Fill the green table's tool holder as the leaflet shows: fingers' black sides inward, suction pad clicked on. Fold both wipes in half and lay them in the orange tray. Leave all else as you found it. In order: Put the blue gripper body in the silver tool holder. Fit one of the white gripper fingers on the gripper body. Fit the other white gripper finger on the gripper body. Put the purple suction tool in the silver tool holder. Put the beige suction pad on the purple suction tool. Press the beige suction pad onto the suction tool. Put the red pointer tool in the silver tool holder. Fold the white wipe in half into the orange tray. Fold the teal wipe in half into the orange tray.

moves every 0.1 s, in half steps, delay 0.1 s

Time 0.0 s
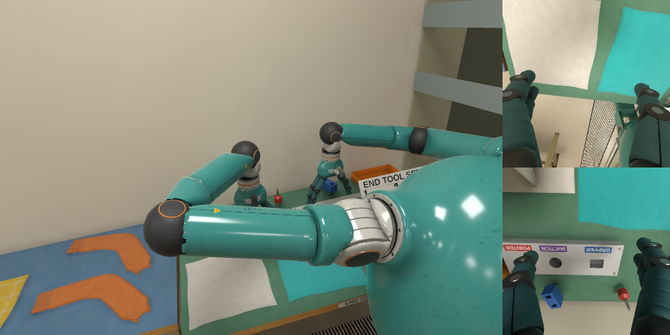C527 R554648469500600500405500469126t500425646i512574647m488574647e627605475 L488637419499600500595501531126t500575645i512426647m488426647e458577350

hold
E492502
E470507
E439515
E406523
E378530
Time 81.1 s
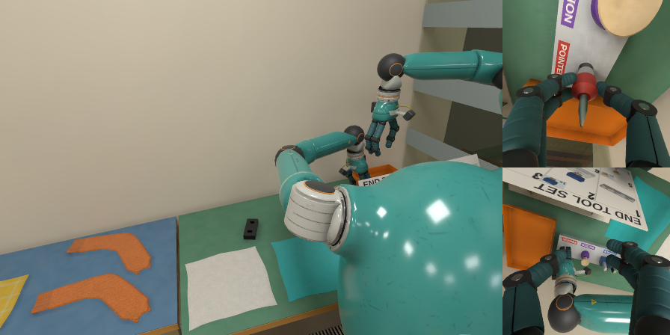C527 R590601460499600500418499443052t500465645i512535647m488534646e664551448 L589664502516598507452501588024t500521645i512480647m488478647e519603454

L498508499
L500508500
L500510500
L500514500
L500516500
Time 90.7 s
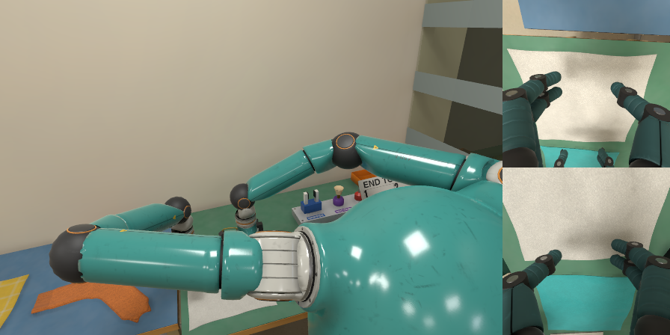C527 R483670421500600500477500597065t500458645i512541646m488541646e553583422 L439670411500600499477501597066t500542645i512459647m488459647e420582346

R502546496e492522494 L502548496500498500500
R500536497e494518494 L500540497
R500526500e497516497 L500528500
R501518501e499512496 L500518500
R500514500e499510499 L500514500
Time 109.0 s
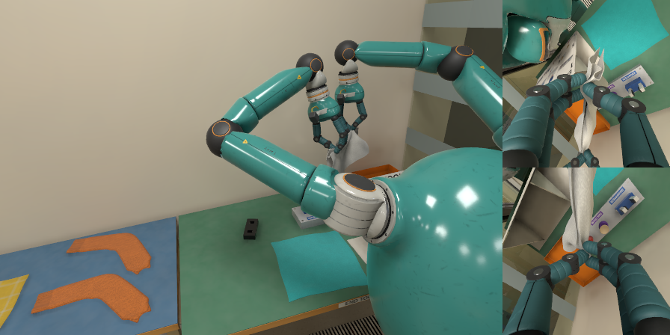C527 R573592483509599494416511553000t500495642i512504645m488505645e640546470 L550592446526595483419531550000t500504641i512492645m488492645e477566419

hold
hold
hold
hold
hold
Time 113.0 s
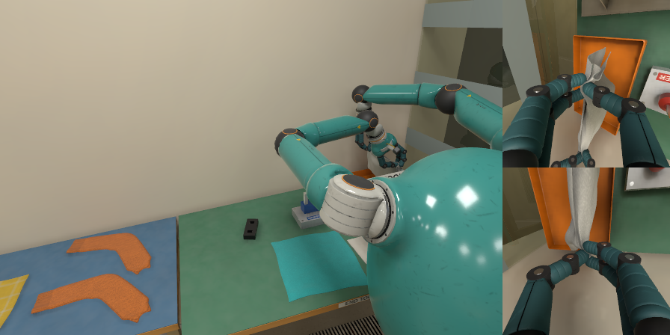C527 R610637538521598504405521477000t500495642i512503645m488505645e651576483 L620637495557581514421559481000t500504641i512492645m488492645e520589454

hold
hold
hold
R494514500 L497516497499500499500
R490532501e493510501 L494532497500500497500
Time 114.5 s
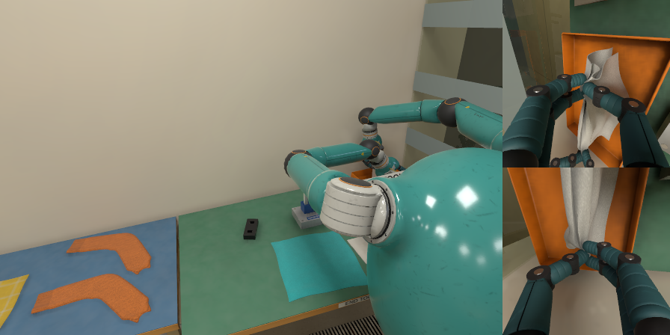C527 R620662541521598504405521477000t500495642i512503645m488505645e657588484 L630662498564575516427566482000t500504641i512492645m488492645e527607454

R545542512e523516498 L551544507502500496500
R544542511e520516498 L548546507
R537538509e517516498 L541542505500500497500
R531532509e513516499 L535534502500500497500
R521524508e509512497 L527526502
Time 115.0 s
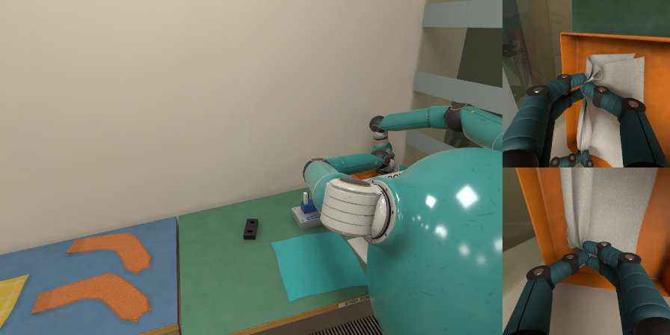C527 R633672544521598504405521477000t500495642i512503645m488505645e663593484 L642672501567573516429569483000t500504641i512492645m488492645e541616453

R514514506e506508497 L520518500
R506506503 L511510497
hold
hold
L503500497
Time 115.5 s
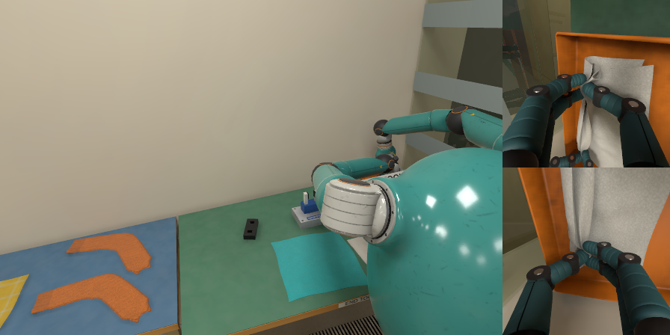C527 R637676545521598504405521477000t500495642i512503645m488505645e664595483 L646677502567572517430569483000t500504641i512492645m488492645e546618452

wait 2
Ri500483491
Rt500510495i500490494m500491495 Lt500492495i500510495m500511494
Rt500496500i500504499m500504499 Lt500505501i500498499m500498499
Rt500486503i500514501m500512501 Lt500515504i500490501m500490501
Rt500484504i500515501m500514502 Lt500516505i500488502m500488502
Rt500487503i500513501m500511502 Lm500490502
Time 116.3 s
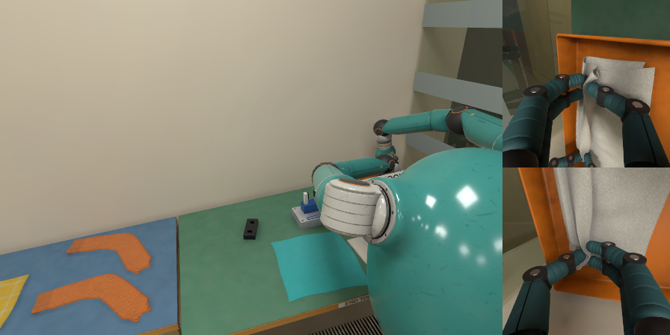C527 R637676545520598505405521477001t500491642i512508645m488509645e664595484 L646677502567572517430569483002t500509642i512490645m488490645e547618452

Rt500495501i500506501m500505501 Lt500505501i500496501m500496501
Ri500501500m500501500 Lt500501500m500499500
R500500500t500501500
hold
R500500500501500499500
R507496502503500494500 L507496502502500496500
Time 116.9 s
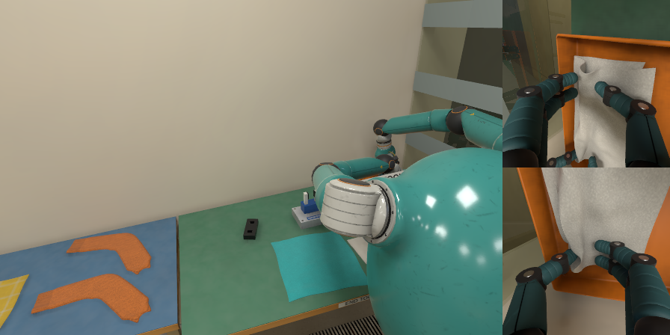C527 R636676545520598505405521477022t500480645i512519646m488519646e664595484 L646677502567572517430569483022t500520646i512481647m488481647e547618452

R515490505503500489500 L515492505503500492500
R520486503503500486500 L521486505502500490500
R517480503503500486500 L521480505502500490500
R515470505503500486500 L517468503
R511460503502500487500 L510460502
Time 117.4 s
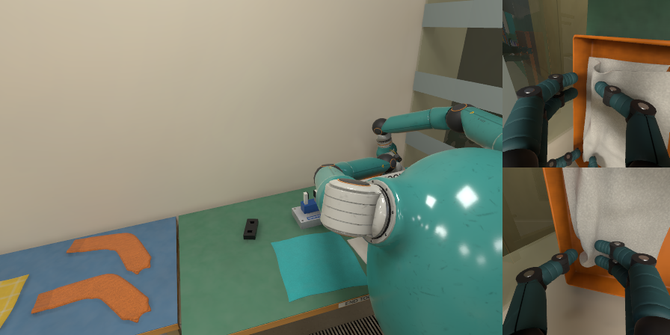C527 R640672546530595508408531478022t500480645i512519646m488519646e664593484 L651673503572567518435574484022t500520646i512481647m488481647e548620451

R501448499502500490500 L500446500498500504500
R492436497502500496500 L492436497497500508500
R476426495500500503500 L480426494498502513500
R465426492497500508500 L466426491497502517500
R459432489495500513500e493462496 L459430489495500518500
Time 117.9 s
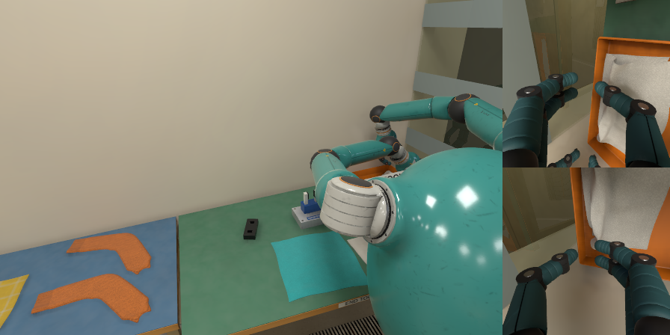C527 R638656546534594509409535478022t500480645i512519646m488519646e664585483 L648656502567572517430569483022t500520646i512481647m488481647e546608455

R459444489495500513500e493466496 L461442491495500515500
R475466494 L475464494497500511500
R492492497
R500496503501500501500
hold
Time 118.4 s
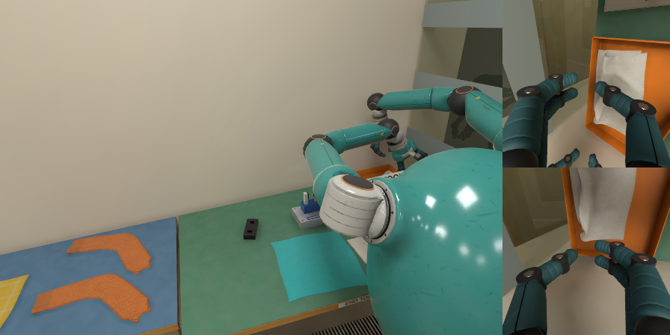C527 R631646544527596506407528477022t500480645i512519646m488519646e662579483 L641647501560579515423561481022t500520646i512481647m488481647e541597456

hold
Rt500495500i500505500m500505500 L479500495500504503500t500504500i500496500m500496500
Rt500487500i500513500m500513500 L458498490498506507500t500512500i500488500m500488500
Rt500479500i500521500m500521500 L437498486498508510500t500520500i500480500m500480500
R497500497 L420498480498510513500t500518500i500482500m500482500
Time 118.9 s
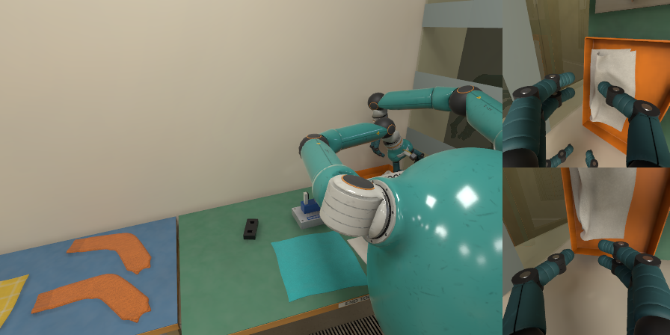C527 R631646544527596507407528477038t500472646i512527647m488527647e663579483 L636646499557581513421559483036t500528646i512474647m488474647e538596456

R482500487499504501500 L400498476497512517500
R462498475498508504500 L389496473495514518500
R440498460498510507500 L383496467497516520500
R423496449498512507500 L384496462497516520500
R408496438498516510500 L385496458498516521500
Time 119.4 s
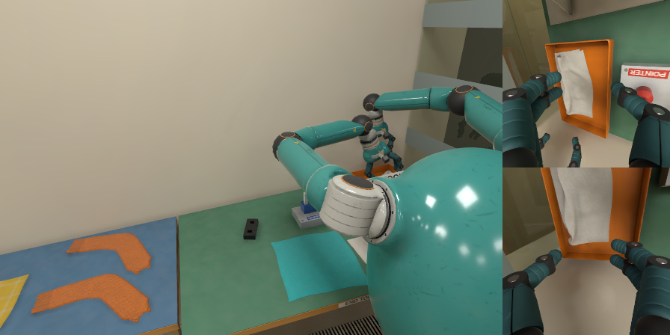C527 R622646537524597505405524483065t500458645i512540646m488540646e661578483 L607646491545589505411545492065t500542646i512460647m488460647e518591453

R398496431498518510500e463490499 L388496452498516521500
R396496428498518510500e456488498 L391496446498516521500
R393496428500518511500e453492497 L392496442498514521500
R393496428498518513500e453498497 L395496437501514521500
R394496427498520513500e449500496 L398498431501516521500
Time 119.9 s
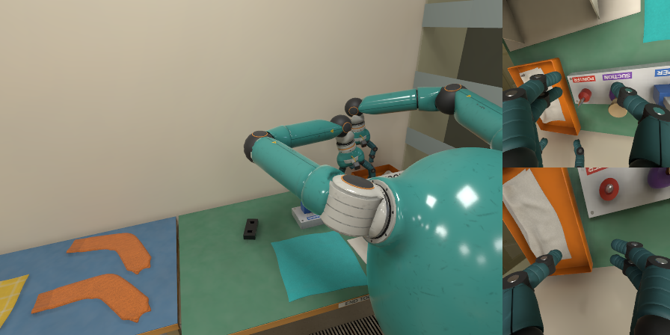C527 R594645519515599501401515499065t500458645i512540646m488540646e651576483 L577645477528596499404528504066t500542646i512459647m488459647e498585444

R396494428500520511500e444498493 L403496427501516521500
R394494427500518511500e439498489 L407496423501514521500
R396498428500516511500e438500487 L413498423501514521500
R404496434501516510500e438500484 L420498427502514520500
R419498444501514510500e447500485 L432498438501512516500
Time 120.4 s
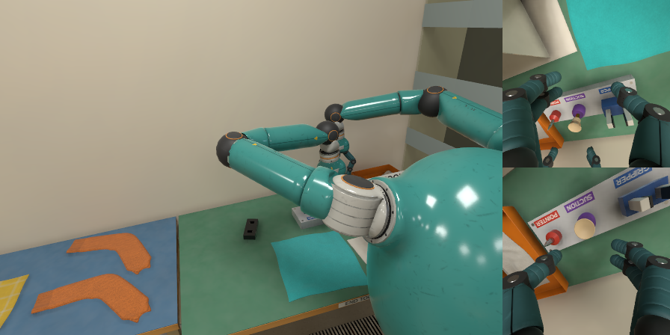C527 R566644499506600499401506515065t500458645i512540646m488541646e636576480 L552644457510600499402510518066t500542646i512459647m488459647e481578428

R435496455501512507500 L447498451501508513500
R451500466500510506500 L460500461501506510500
R461500474500506506500 L468500470501506507500
R479498487 L482498484
R493498496501502501500
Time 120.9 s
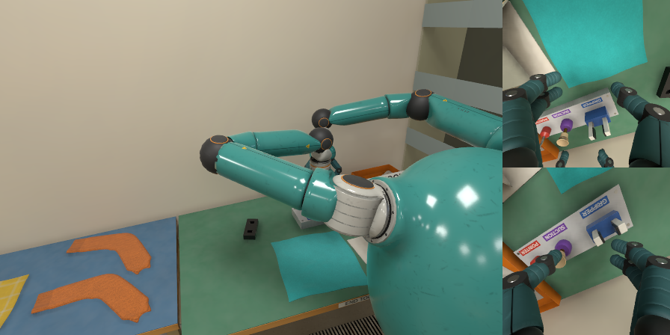C527 R551643489500600500403500524065t500458645i512540646m488541646e624576476 L540643445501600501403501525066t500542646i512459647m488459647e472574415

L500500500499500501500
R501500501500500500500
B500500501
B497499509
B493496523
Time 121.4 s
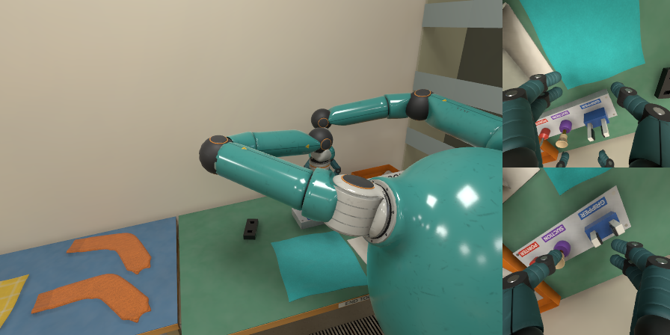C527 R550643489500600500403500525065t500458645i512540646m488541646e624576476 L539643445500600500403500524066t500542646i512459647m488459647e472574415

B488492540
R502498496 B484489554
B481487563
B480486568
B480487568
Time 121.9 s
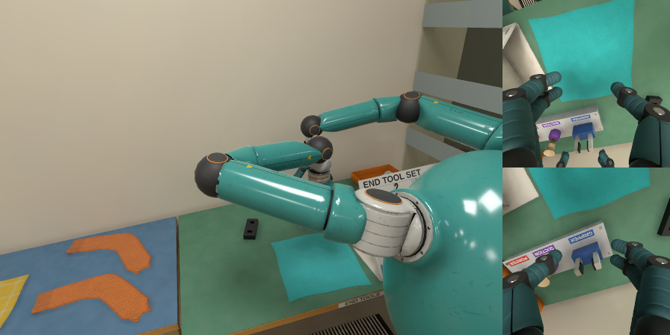C527 R538643472500600500400500507065t500458645i512540646m488541646e614576473 L535643426500600500400500507066t500542646i512459647m488459647e474574389

B482488562
B485490552
B488492539
B493496523
hold
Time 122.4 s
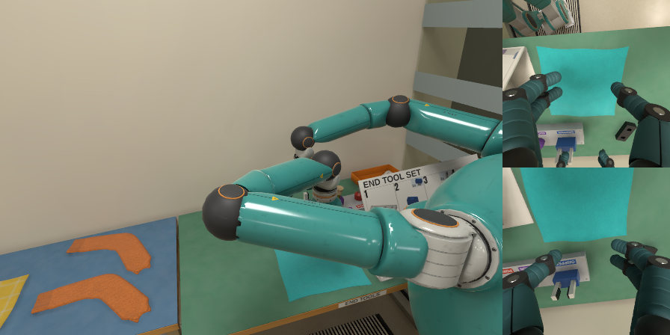C527 R529643451500600500401500487065t500458645i512540646m488541646e602576467 L535643406500600500401500487066t500542646i512459647m488459647e483574355

hold
hold
hold
hold
hold
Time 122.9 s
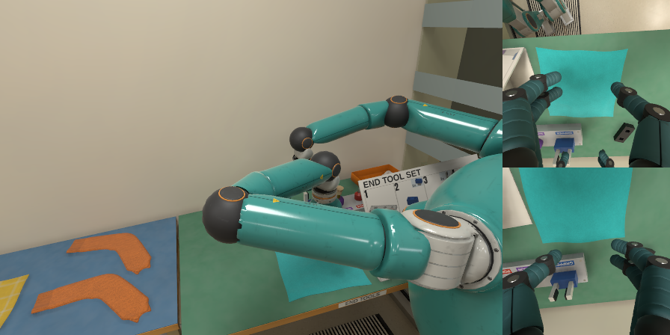C527 R528643451500600500401500487065t500458645i512540646m488541646e601576466 L534643406500600500401500487066t500542646i512459647m488459647e483574353

hold
R501516504 L501516504
R506532504 L507534506
R509550507 L509550507
R510558509501500502500 L508558510
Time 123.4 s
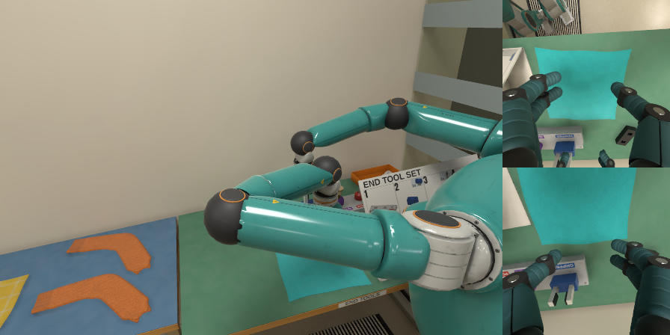C527 R529648451500600500401500487065t500458645i512540646m488541646e601578467 L535648406500600500401500487066t500542646i512459647m488459647e483576354

R511564511 L510562509501500497500
R510564509 L510564509
R507564506e501530504 L505564507
R505566502e498530501 L504566505
R501566502e497536497 L501566502e503536512
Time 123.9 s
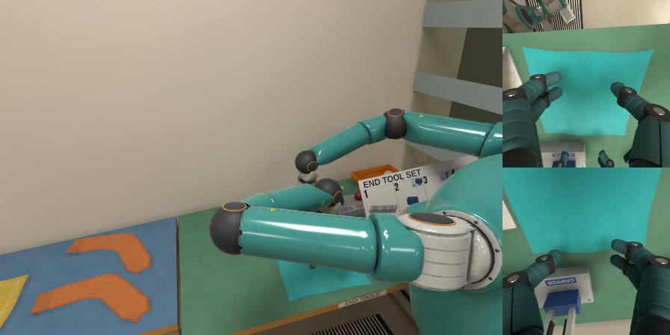C527 R531665453499600500401499487065t500458645i512540646m488541646e603587469 L537665408501600500401501487066t500542646i512459647m488459647e483587360

R500564500e496538495 L500564500e504534509
R500552500e498530494 L500552500
R502544499e498526494 L500542500
R498528501 L500530500
R501520502 L500520500
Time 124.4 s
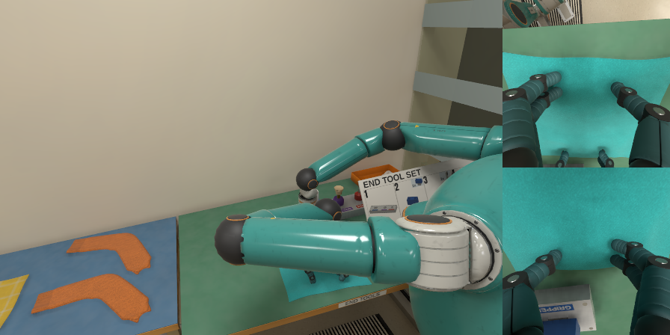C527 R532679453499600500401499487065t500458645i512540646m488541646e601596468 L538679408501600500401501487066t500542646i512459647m488459647e484596363

R500512500 L500512500
hold
Li500499500m500499500
Lt500499500
Rt500504500i500496500m500496500 Lt500495500i500504500m500504500
Rt500505500i500495500m500495500 Li500505500m500505500
hold
Rm500495500 Lt500499500m500505500
Rt500501500i500495500 Li500505500
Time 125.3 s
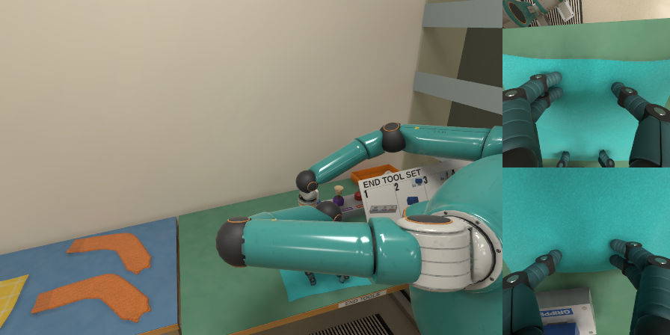C527 R531680453499600500401499487064t500458645i512539646m488540646e601597467 L538681408501600500401501487065t500543645i512460646m488460646e484598363

Rm500495500 Lt500499500
Rm500500501 Lt500494500i500504500m500504500
Rt500501500i500495500 Lt500483498i500512499m500512499
Lt500472495i500520497m500520497
Ri500495500 Lt500470493i500522496m500523496
Ri500495500 Lt500475492i500521495m500523494
Lt500483494i500517496m500521495
Ri500495500 Lt500488497i500514497m500516496
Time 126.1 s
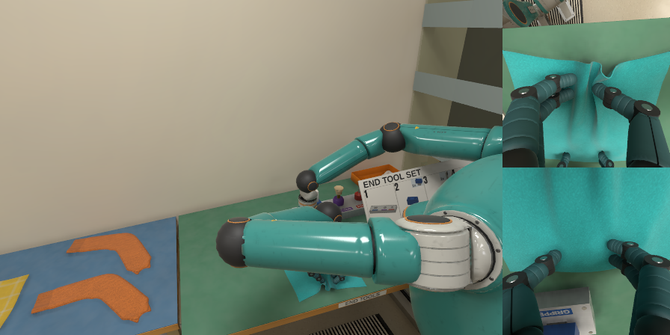C527 R531680453499600500401499487062t500458645i512535646m488539647e601597468 L538681408502600500401502487015t500514639i512483643m488481643e484598363

Lt500492499i500511498m500511498
Rt500501501i500495500m500501500 Lt500492499i500509499m500510499
Lt500491497i500511497m500511497
Rt500511499i500493499m500492499 Lt500489496i500512496m500512496
Rt500521496i500486496m500484497 Lt500488495i500513495m500512495
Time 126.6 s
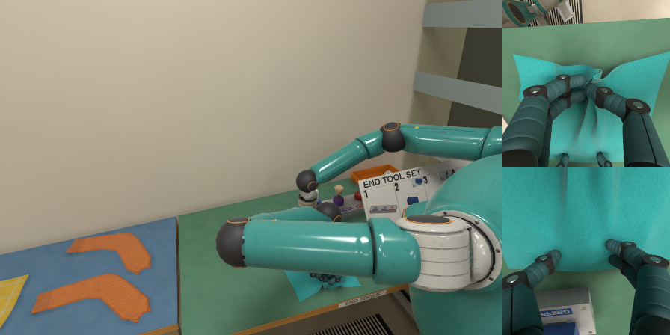C527 R531680453499600500401499487061t500457645i512532647m488538647e601597468 L538681408501600500401501487000t500506639i512492643m488493643e484598363

Rt500531493i500478494m500477495 Lt500487494m500513495
Rt500528492i500479494m500479495 Li500513495
Rt500521494i500483496m500482496 Lt500487493i500514494m500513494
Rt500513497i500487498m500485497 Lt500486493m500514494
Rt500509499i500489499m500488498
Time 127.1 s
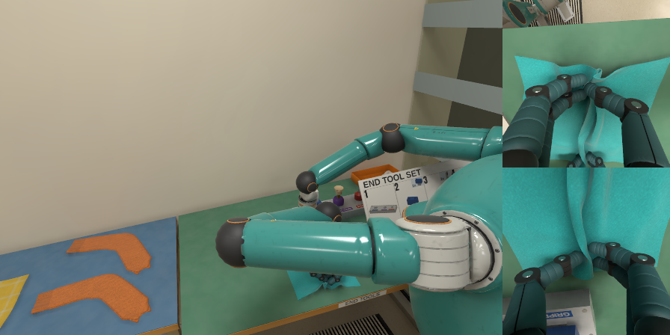C527 R531681453499600500401499487009t500488639i512511641m488516642e601598467 L538681408501600500401501487000t500506640i512493644m488494644e484598363

Rt500508498i500489498m500490498 Li500515494
Rt500510496i500488496m500489497 Lt500485492i500515493
Rt500512495i500487495m500488496 Lm500514493
Ri500487495 Li500515493
Rt500513494i500486494m500488495
R501500502t500514494m500487495 L498502501
Rt500514493i500486493 L498500501
R502498499t500515493i500485493m500486494 L498498501
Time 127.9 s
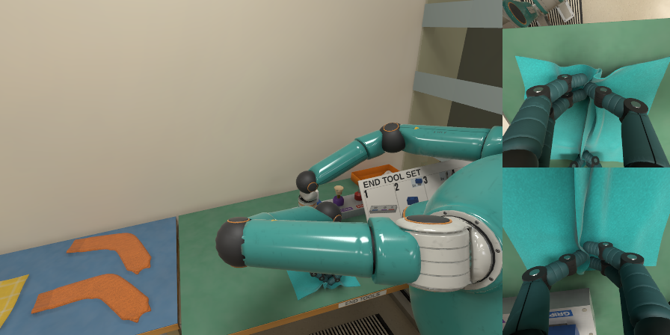C527 R531681453499600500401499487000t500492641i512504644m488507644e601597468 L538681408501600500401501487000t500506641i512493644m488494644e484598363

R502494499 L500494500
R500488500t500515492 L501488502m500515493
R499482498t500516491i500484492m500485493 L501482502
R499476496 L501476502501500502500
R499472496499500498500 L501470502t500484492i500516493
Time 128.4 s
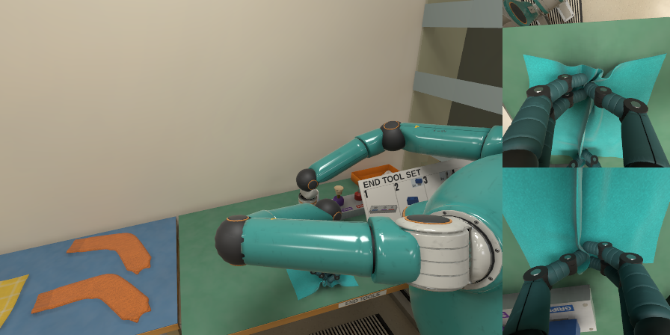C527 R532678453499600500401499487000t500492641i512504644m488507644e601596468 L538679409501600500401501487000t500506641i512493645m488495644e484596363

R501478497 L500476500
L500490500498500501500i500516492
R500500500 Lt500483491i500517492
Lm500516492
hold
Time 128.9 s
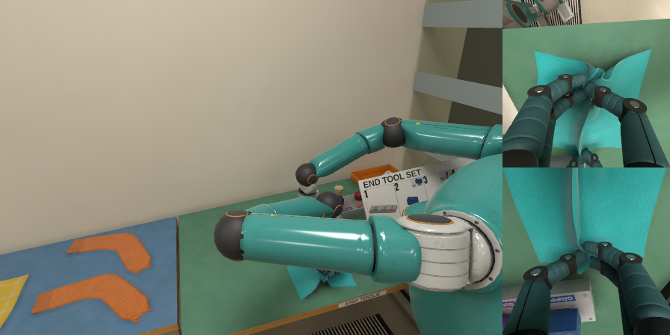C527 R532674453500600500401500487000t500492642i512504645m488507644e602593468 L538674409500600500401500487000t500505642i512493645m488494645e484594363

hold
Lt500483490i500518491
hold
hold
hold
hold
R500500500
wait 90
R500488500 L500488500
R500472500 L500472500
R500450500 L500450500
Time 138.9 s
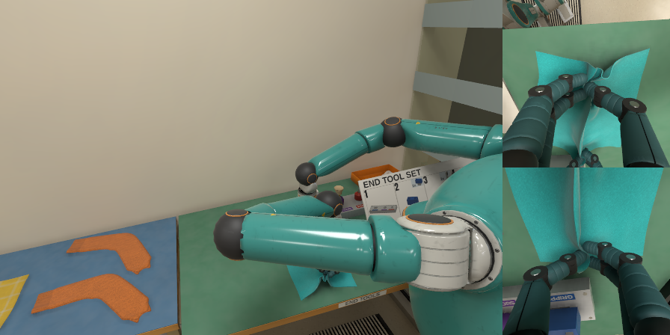C527 R532672453500600500401500487000t500492642i512504645m488507644e602593468 L538672409500600500401500487000t500505642i512493646m488495645e484593363

R502434499e506456504 L500434500
R500414500e505444502 L499414498
R500402500e507442502 L499402498e503434486
R500396500e508444499 L501398497
R500396500e507446495 L502396499
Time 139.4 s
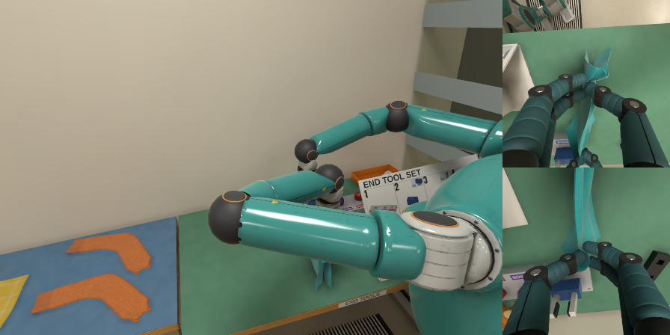C527 R532654453500600500401500487000t500492642i512504645m488507644e603581469 L537654409500600500401500487000t500505642i512493646m488495645e484581360

R499396498e505446491 L502396499
R500398500e505448490 L500396500
R500396500e506448487 L500396500
R503398503e505452485 L504398500499500498500
R513400510499496498500e508454488 L518400508500498496500
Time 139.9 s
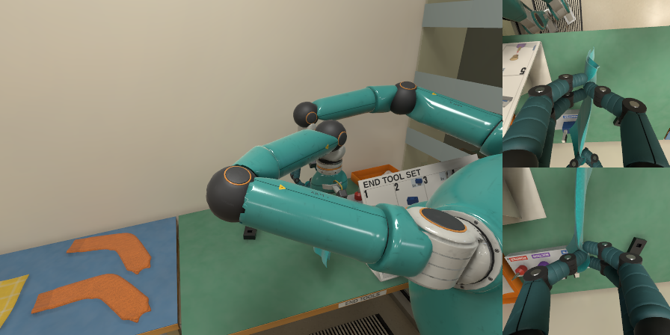C527 R532623453500600500401500486000t500492642i512504645m488507644e605567467 L538623409500600500401500486000t500505642i512493646m488495645e486566355

R524406516500494496500e516456492 L531408518502494493500
R536422527500492496500e522462502 L548422528500492489500
R544430534500488496500 L562432538500488485500
R550440540502486493500 L571440543502486482500
R552444540502486493500 L573442544505486481500
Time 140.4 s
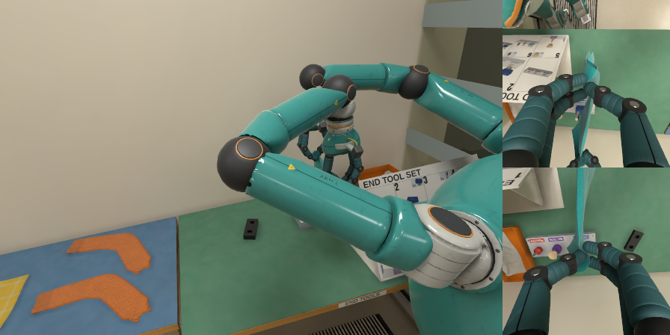C527 R540600459503600501402503479000t500492642i512504645m488507644e611556467 L550601416510599502403510479000t500505642i512494646m488495645e491556362

R554444539502486493500 L574444542506486483500
R553446537502486495500e539466506 L572448540506486483500
R547452533502488495500e538460498 L564454537504488483500
R540460530502490495500e534462493 L554460533505490485500
R531470524502492495500e522468491 L543468526505492490500
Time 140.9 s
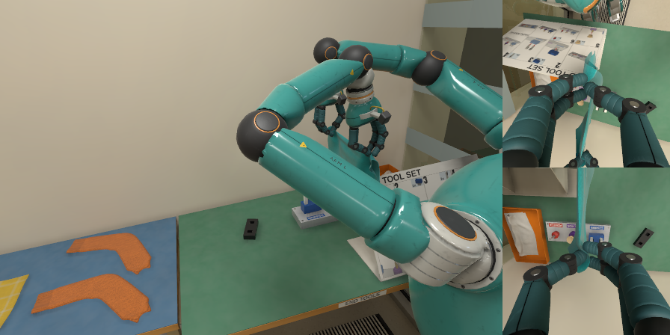C527 R554586469508600503406508467000t500492642i512504645m488507644e621547469 L569586428524597508409526468000t500505642i512494646m488495645e500549374

R524474518501494497500 L533474519503494492500
R513484510 L519486510
L506496504
hold
hold
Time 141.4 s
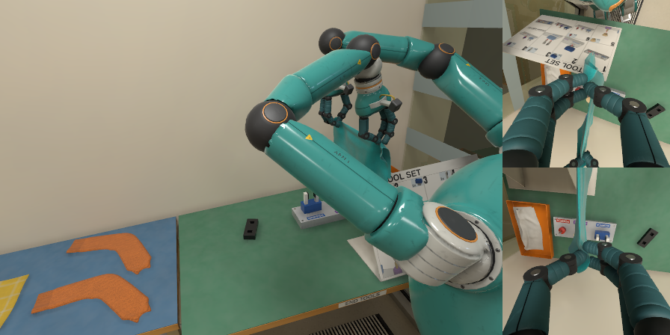C527 R558582472509600503407510464000t500492642i512504645m488507644e625543468 L575582431528595511411531465000t500505642i512494646m488495645e504547378

hold
hold
hold
hold
hold
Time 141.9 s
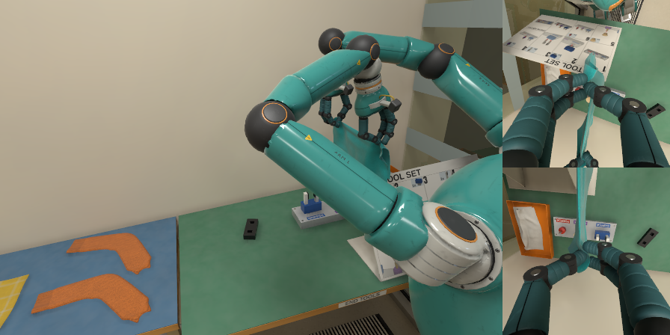C527 R558582472509599504407510464000t500492642i512504645m488507644e625543468 L574582431528595511411531465000t500505642i512494646m488495645e504547378

hold
hold
hold
hold
hold
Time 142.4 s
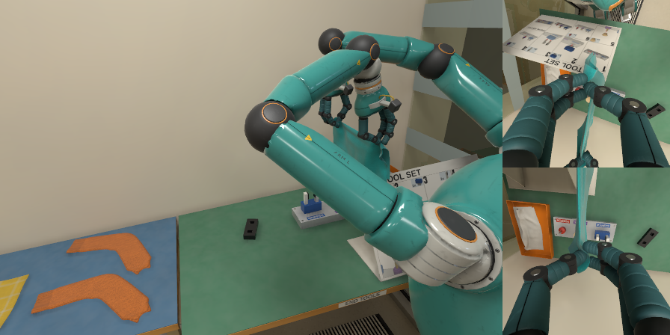C527 R558582472509599504407510464000t500492642i512504645m488507644e625543468 L574582431528595511411531465000t500505642i512494646m488495645e504547378

hold
hold
hold
hold
hold
hold
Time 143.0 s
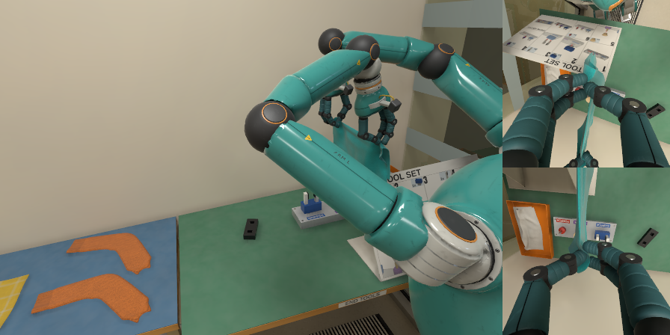C527 R558582472509599504407510464000t500492642i512504645m488507644e625543468 L574582431528595511411531465000t500505642i512494646m488495645e504547378

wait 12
Lm500516492
hold
hold
hold
hold
hold
hold
hold
hold
B501500498
B503502490
B508505475
B513508458
B517510444
B520512436
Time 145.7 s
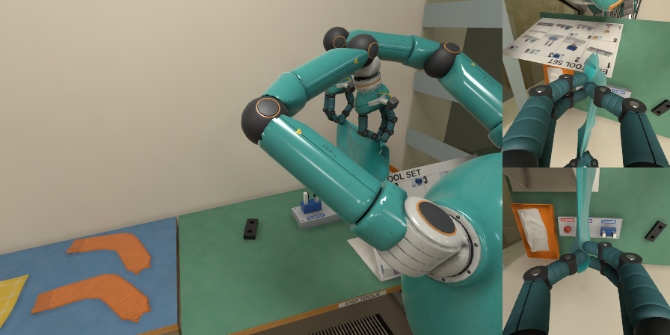C527 R564582479510600503404510472000t500492642i512504645m488507644e629543469 L576582437529595509409531473000t500505642i512494646m488495645e502547387

R501500502 B522513432
B521512433
B519511439
B515509450
B511507463
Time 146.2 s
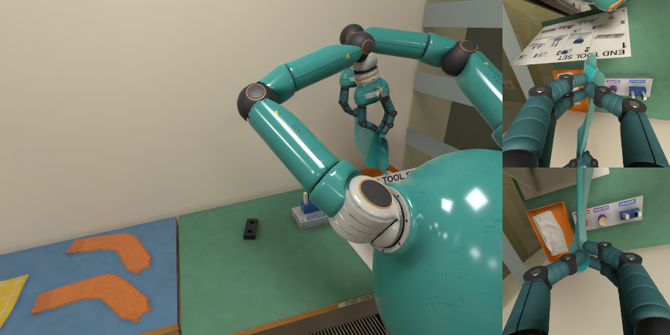C527 R581582495510600500401510496000t500492642i512504645m488507644e642543469 L583582451531595501405531496000t500505642i512494646m488495645e499547420

B506503480
Ri500484492
hold
hold
Rt500517491
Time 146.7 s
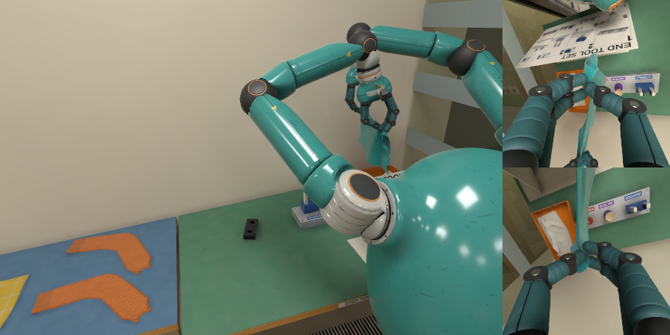C527 R586582497510600500400510501000t500492642i512503645m488507644e646543468 L585582453531595500405531501000t500505642i512494646m488495645e500547430

hold
hold
hold
Rm500486493
hold
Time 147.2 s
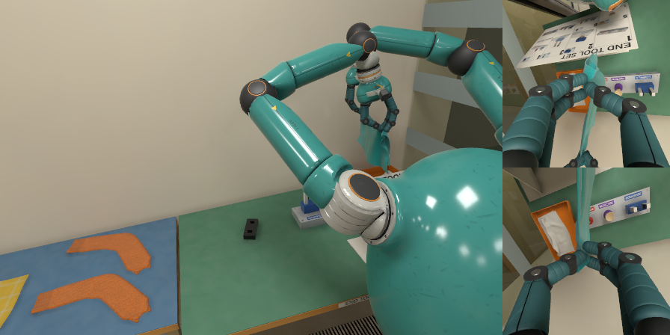C527 R586582497510599500401510501000t500493642i512504645m488506644e646543468 L585582453531595500405531501000t500505642i512494646m488495645e500547430

hold
hold
hold
hold
hold
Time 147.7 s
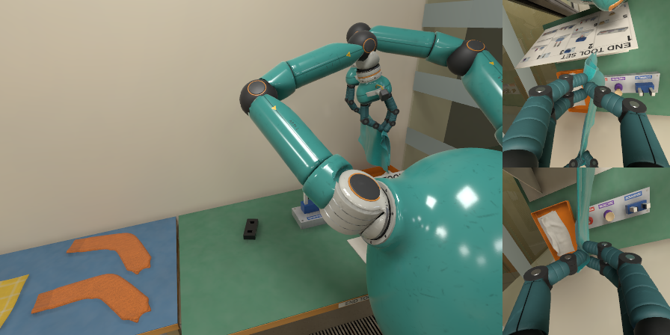C527 R586582497510599500401510501000t500493642i512504645m488506644e646543468 L585582453531595500405531501000t500505642i512494646m488495645e500547430

hold
hold
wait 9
R498512516500498500500 L501512516500498497500
R495528532500496497500 L501528533500496494500
R492544549500494497500 L500542550499494493500
